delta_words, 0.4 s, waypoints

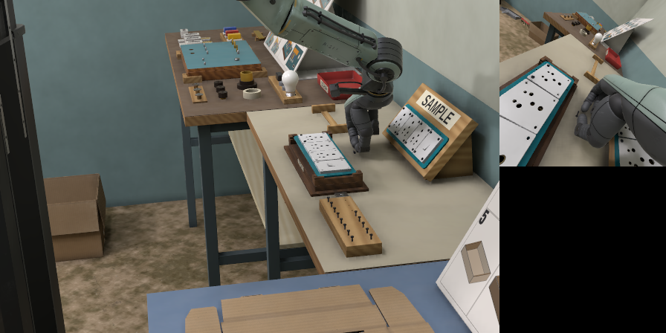R 212 614 1687, 0 100 0, -11 0 99, 0, tips 22 43 130, 24 69 131, 8 52 89, -14 49 79. Base. Camera 619, -2 36 93, 100 4 0

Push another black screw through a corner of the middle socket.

R left 2 up 30 tipaway 0t500500499i500500500m500500500r500500499 B500500500
